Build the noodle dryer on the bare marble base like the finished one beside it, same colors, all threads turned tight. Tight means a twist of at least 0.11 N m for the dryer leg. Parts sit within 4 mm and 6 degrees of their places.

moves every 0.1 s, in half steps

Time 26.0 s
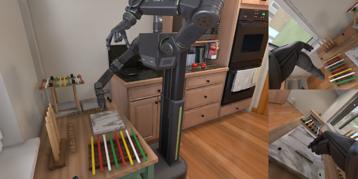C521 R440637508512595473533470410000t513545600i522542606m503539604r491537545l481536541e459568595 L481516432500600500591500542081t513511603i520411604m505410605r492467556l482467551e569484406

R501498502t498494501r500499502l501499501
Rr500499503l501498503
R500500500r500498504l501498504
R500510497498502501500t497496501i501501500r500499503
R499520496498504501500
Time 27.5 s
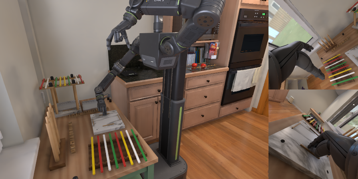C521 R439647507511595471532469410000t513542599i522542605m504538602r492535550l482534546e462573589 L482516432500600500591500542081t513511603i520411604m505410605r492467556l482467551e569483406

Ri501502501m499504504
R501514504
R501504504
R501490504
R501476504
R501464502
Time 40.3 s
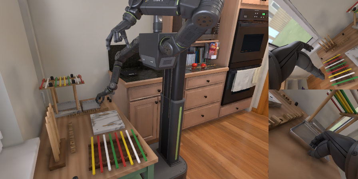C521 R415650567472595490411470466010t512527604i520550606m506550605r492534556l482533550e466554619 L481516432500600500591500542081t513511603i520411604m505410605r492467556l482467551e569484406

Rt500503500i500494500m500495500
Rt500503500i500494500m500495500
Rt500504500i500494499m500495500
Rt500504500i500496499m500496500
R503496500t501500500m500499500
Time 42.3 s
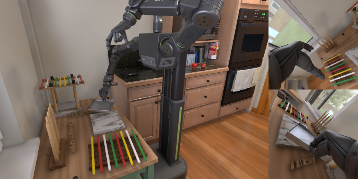C521 R435628535493595471480470407000t512534603i520542605m505544605r492534548l482534544e460541620 L481516432500600500591500542081t513511603i520411604m505410605r492467556l482467551e569484406

R511492423500442500500e399454384
R508492401500430500500e395454351
R509500387503424500500e409472331
R509510393503432500500e438496343
R511522417503452500500e470522387
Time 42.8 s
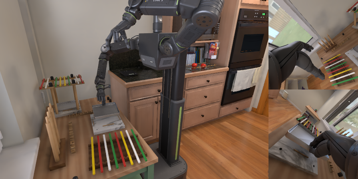C521 R437629513508596472527471408000t512534603i520542605m505544605r492534548l482534544e440534591 L481516432500600500591500542081t513511603i520411604m505410605r492467556l482467551e569484406

R509526448500474500500e491532434
R506518479500490500500
R503508495
hold
Rt508535477m498479485r500501499l500501499
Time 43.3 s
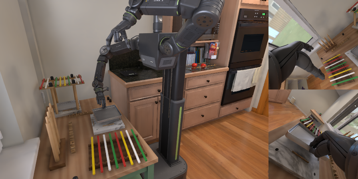C521 R438632509510596473534471411000t512534603i520542605m505544605r492534548l482534544e439538582 L482516432500600500591500542081t513511603i520411604m505410605r492467556l482467551e569484406

hold
R503500500499502498500
R503506500499508498500
R503512500500514497500
R502516499500518497500e511526517
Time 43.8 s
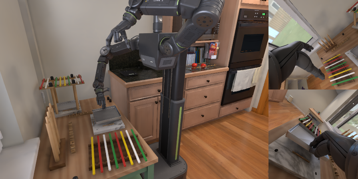C521 R438634508510596473529471409000t512534603i520542605m505544605r492535547l482535543e440540583 L481516432500600500591500542081t513511603i520411604m505410605r492467556l482467551e569484406

R502520499502516499500e513532515
R500526500500512500500e512534508
R501532502
R503534500
R503534500
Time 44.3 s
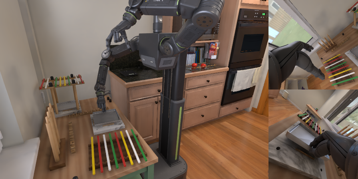C521 R438641508508596472523471407000t512534603i520542605m505544605r492535547l482535543e442546584 L481516432500600500591500542081t513511603i520411604m505410605r492467556l482467551e569484406

R501532502
R503528503500500500500
hold
R501508502
hold
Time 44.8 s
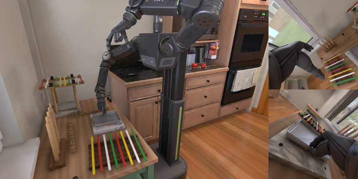C521 R438645508508596472523471407000t512534603i520542605m505544605r492535547l482535543e443550582 L482516432500600500591500542081t513511603i520411604m505410605r492467556l482467551e569484406

hold
hold
R501492502
R501480502
R501464502
R501456502
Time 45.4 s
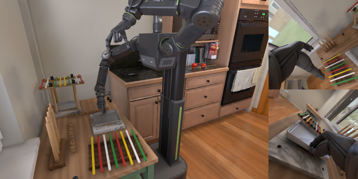C521 R438641508508596473523471407000t512534603i520542605m505544605r492535547l482535543e443548583 L481516432500600500591499542081t513511603i520411604m505410605r492467556l482467551e569484406

R503456500
R503460500t508535477i493478487m498478484r499501500
R503474500
R501486502
hold
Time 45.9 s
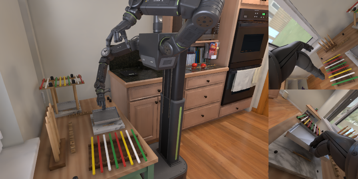C521 R438635508508596473523472407000t512534603i520542605m505544605r491536547l482535543e441543585 L481516432500600500591500542081t513511603i520411604m505410605r492467556l482467551e569484406

hold
hold
R503502500498496501500
R503508500498494501500
R503518500
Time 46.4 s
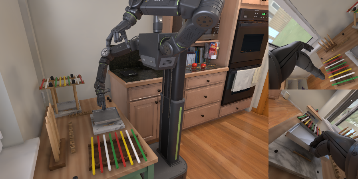C521 R439636508508596473525471408000t512534603i520542605m505544605r491536547l482535543e441543585 L481516432500600500591500542081t513511603i520411604m505410605r492467556l482467551e569484406

R501528502
R501532502
R501534502
R503532503
R504528502
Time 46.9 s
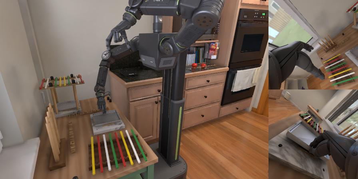C521 R439643508509596472525471408000t512534603i520542605m505543605r491536547l482535543e443549582 L481516432500600500591500542081t513511603i520411604m505410605r492467556l482467551e569484406

R503518500
hold
hold
hold
hold
R501492502
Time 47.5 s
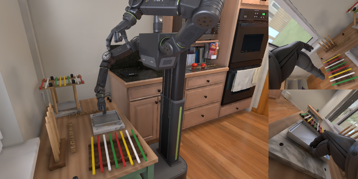C521 R439645508509596472525471408000t512534603i520542605m505543605r491536547l482535543e443550581 L482516432500600500591500542081t513511603i520411604m505410605r492467556l482467551e569484406

R501478502
R501464502
R501458502
R501458502
R501462502
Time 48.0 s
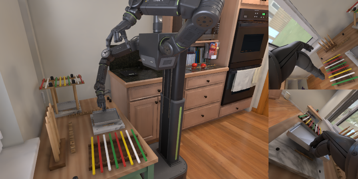C521 R439637508508596473525471408000t512534603i520542605m505543605r491536547l482535543e442545584 L481516432500600500591500542081t513511603i520411604m505410605r492467556l482467551e569484406

R501474502
R501486502
hold
hold
hold
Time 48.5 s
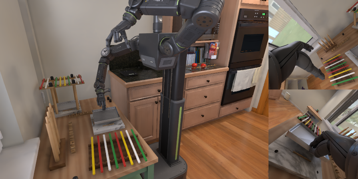C521 R439635508508596473525471408000t512534603i520542605m505543605r491536547l482535543e441543585 L481516432500600500591500542081t513511603i520411604m505410605r492467556l482467551e569484406

R503502500500496500500
R503508500500494500500
R501518502498494501500
R501526502
R501532502
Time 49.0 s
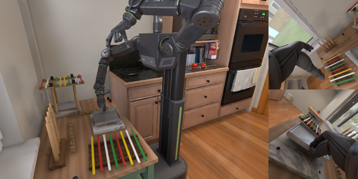C521 R439639508509596473528471409000t512534603i520542605m505543605r491536547l482535543e441545583 L481516432500600500591500542081t513511603i520411604m505410605r492467556l482467551e569484406

R501532502500500500500t507534478i493477486
R503532500
R503528500
R501520502
hold
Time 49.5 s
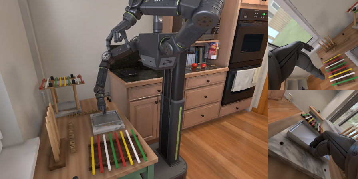C521 R439645508509596473528471409000t512534603i520542605m505543605r491536547l482535543e443550581 L482516432500600500591500542081t513511603i520411604m505410605r492467556l482467551e569484406

hold
hold
hold
R501492502
R501478502
R501464502
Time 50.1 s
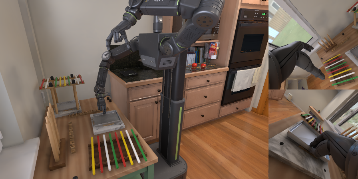C521 R439644508509596473528471408000t512534603i520542605m505543605r491536547l482535543e443549581 L481516432500600500591500542081t513511603i520411604m505410605r492467556l482467551e569484406

R501458502
R501456502
R503462500
R501474502
R503486500
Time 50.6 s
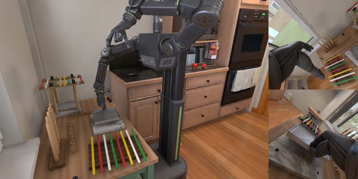C521 R439636508509596473528472408000t512534603i520542605m505543605r491536547l482535543e441543584 L482516432500600500591500542081t513511603i520411604m505410605r492467556l482467551e569484406

hold
hold
R501498502
hold
R501508502
R501516502
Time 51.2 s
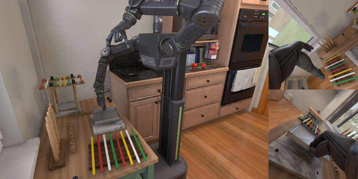C521 R439636508509596473528472408000t512534603i520542605m505543605r491536547l482535543e441543584 L481516432500600500591500542081t513511603i520411604m505410605r492467556l482467551e569484406

R501524502
R501528502
R501530502498500501500
R501530502
R501528502
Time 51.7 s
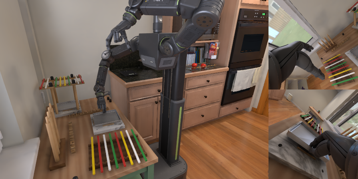C521 R439642508509596473529471409000t512534603i520542605m505543605r491536547l482535543e442548582 L481516432500600500591500542081t513511603i520411604m505410605r492467556l482467551e569484406

R503524500
R501516502
hold
hold
hold
hold
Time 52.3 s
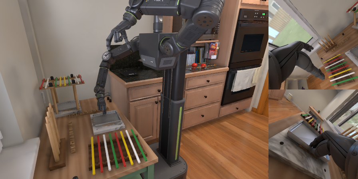C521 R439645508509596472529471409000t513534603i520542605m505543605r491536547l482535543e443550581 L482516432500600500591500542081t513511603i520411604m505410605r492467556l482467551e569484406

R501492502
R501478502
R501466502
R501458502
R503456500
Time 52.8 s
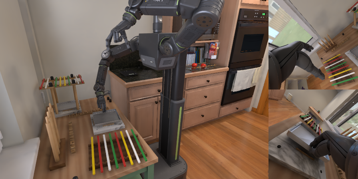C521 R439639508508596473529471409000t512534603i520542605m505543605r491536547l482535543e442547583 L481516432500600500591500542081t513511603i520411604m505410605r492467556l482467551e569484406

R503460500
R501474502
R501486502
hold
hold
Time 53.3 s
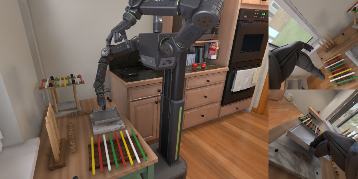C521 R439635508509596473529471409000t512534603i520542605m505543605r491536547l482535543e441543585 L481516432500600500591500542081t513511603i520411604m505410605r492467556l482467551e569484406

hold
R501506502500498500500
R501516502
R501526502t506534479m498479483
R503528500
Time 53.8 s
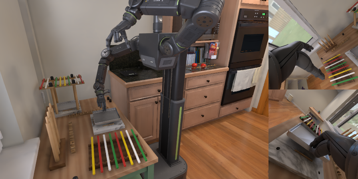C521 R439638508509596473529472409000t512533603i520542605m505543605r491536547l482535543e441544583 L481516432500600500591500542081t513511603i520411604m505410605r492467556l482467551e569484406

R501530502498500501500
R503530503
R501528502e506522482
R503524500
R501516502
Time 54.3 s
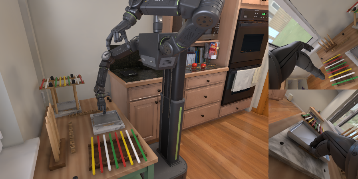C521 R439644508509596473530471409000t512533603i520542605m505543604r491536547l482535543e443549580 L481516432500600500591500542081t513511603i520411604m505410605r492467556l482467551e569484406

hold
hold
hold
R501492502
R501480502
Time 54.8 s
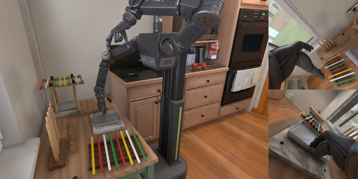C521 R439644508508596473530471409000t512533603i520542605m505543604r491536547l482535543e443550580 L481516432500600500591500542081t513511603i520411604m505410605r492467556l482467551e569484406

R503466500
R501458502
R503456503
R501460502
R501474502
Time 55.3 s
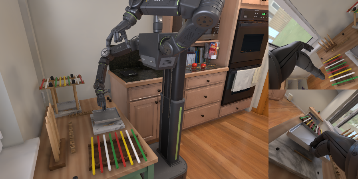C521 R439636508508596473530472409000t512533603i520542605m505543604r491536547l482535543e441543583 L482516432500600500591500542081t513511603i520411604m505410605r492467556l482467551e569484406

R501486502
hold
hold
R503498500
hold
R502504499500498497500
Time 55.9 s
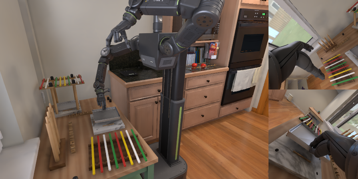C521 R439635508508596473530472409000t512533603i520542605m505543604r491536547l482535543e441542584 L481516432500600500591500542081t513511603i520411604m505410605r492467556l482467551e569484406

R500512500
R500520500500498497500
R500528500
R503530500
R503532503
